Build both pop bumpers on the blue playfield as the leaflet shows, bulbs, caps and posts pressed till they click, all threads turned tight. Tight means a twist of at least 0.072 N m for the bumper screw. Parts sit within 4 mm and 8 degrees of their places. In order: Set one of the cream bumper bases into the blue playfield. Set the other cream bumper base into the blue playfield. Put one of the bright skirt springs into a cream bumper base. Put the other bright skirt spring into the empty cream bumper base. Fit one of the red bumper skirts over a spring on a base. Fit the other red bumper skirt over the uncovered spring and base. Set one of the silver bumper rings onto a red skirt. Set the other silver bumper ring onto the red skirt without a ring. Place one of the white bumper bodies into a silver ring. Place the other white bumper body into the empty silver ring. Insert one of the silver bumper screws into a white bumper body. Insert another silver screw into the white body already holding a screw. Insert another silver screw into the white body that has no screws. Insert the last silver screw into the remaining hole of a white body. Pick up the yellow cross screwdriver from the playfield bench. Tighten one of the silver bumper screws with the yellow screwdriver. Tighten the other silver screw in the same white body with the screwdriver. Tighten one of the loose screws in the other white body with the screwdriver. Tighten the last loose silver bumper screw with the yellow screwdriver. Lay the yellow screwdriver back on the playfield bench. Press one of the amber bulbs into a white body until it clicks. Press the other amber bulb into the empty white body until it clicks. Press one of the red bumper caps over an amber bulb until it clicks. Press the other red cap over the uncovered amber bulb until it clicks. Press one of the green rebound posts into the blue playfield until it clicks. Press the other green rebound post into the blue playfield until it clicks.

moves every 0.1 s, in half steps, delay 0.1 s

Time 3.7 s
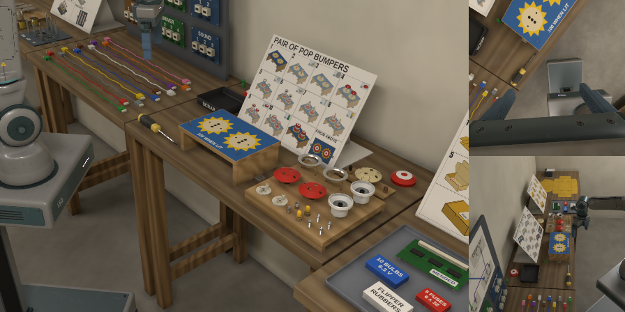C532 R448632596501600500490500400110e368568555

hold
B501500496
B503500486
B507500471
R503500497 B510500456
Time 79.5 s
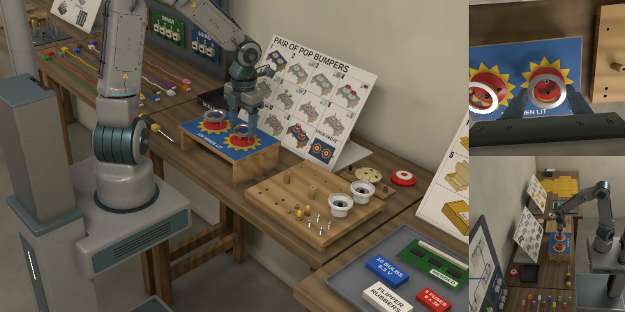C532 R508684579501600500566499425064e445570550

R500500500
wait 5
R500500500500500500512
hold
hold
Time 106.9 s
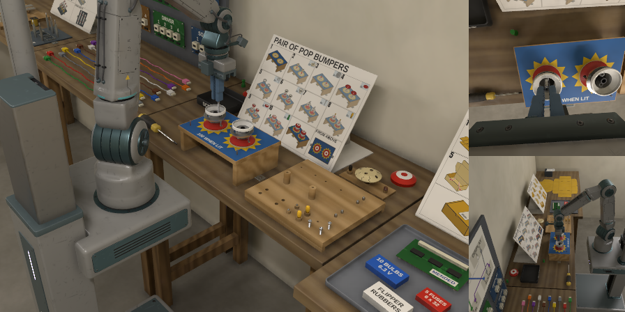C532 R490671603502600499566498425008e441568543

R500510500
R500512500
R500512500
R500510500
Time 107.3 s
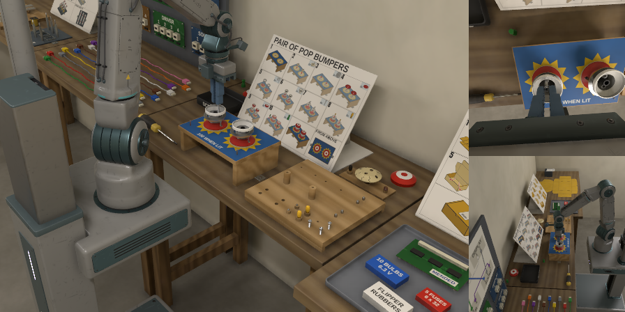C532 R490674603502600499566498425008e441569545

R500510500
R500512500
R501512498
R501510498
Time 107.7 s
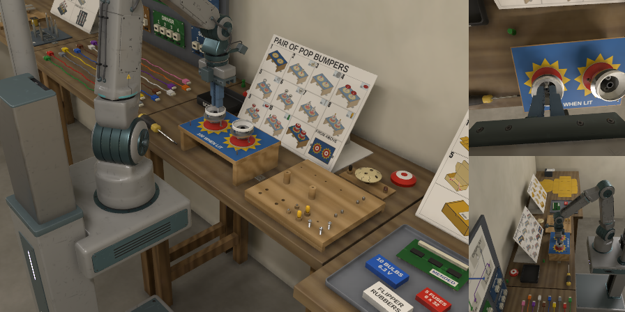C532 R490677603502600499566499425008e442569546

R500510500
R500512500e496504515
R500512500
R499508502
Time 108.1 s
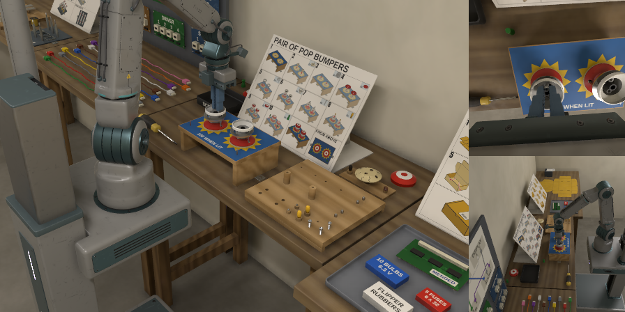C532 R490679603501600499566498425008e442569548

hold
hold
hold
R500500500499500502510
R501500498499500502505
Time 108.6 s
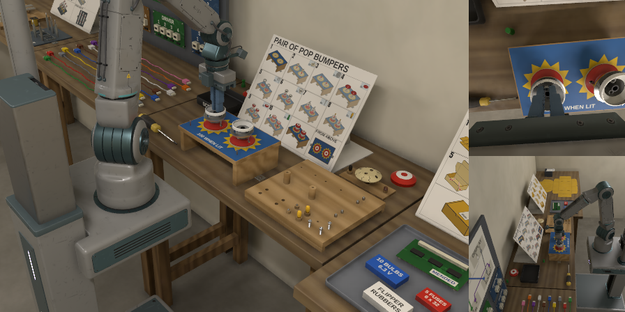C532 R490680603502600499566498425008e442570549

R501500498500500500500
hold
R500492500
R501476498
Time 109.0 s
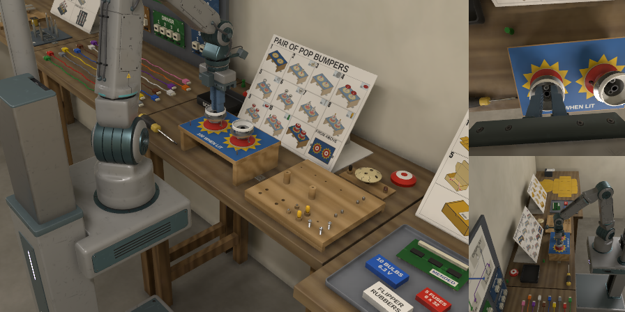C532 R490680603501600499566499425013e442570549

R509472484
R522484458
R539496436
R550500419
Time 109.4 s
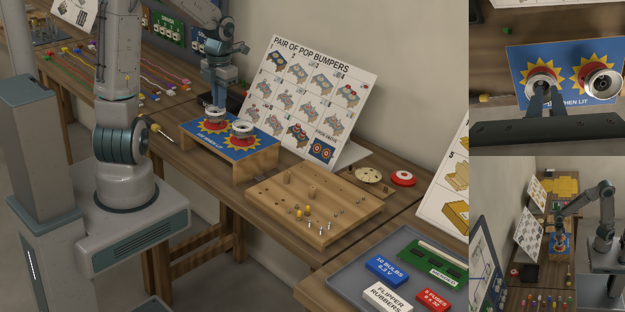C532 R492675599501600499566498425013e441569544

R553500409500500500506
R556500406
R557500404500500500500
R556500406
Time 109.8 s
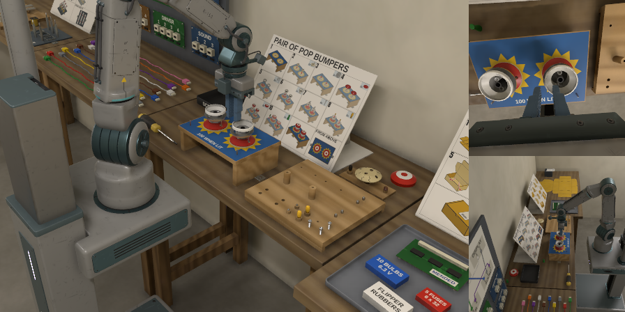C532 R504675580501600499566499425019e442568538

R556500406
R556500406
R557500407
R557500407500500500500
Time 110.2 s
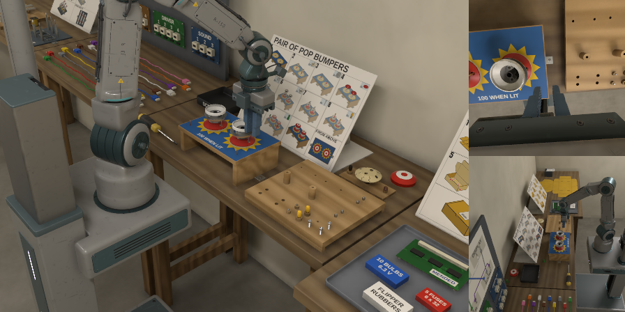C532 R516675559501600499566499425019e445568536

R557500407
R559500406
R557500404
R556500406
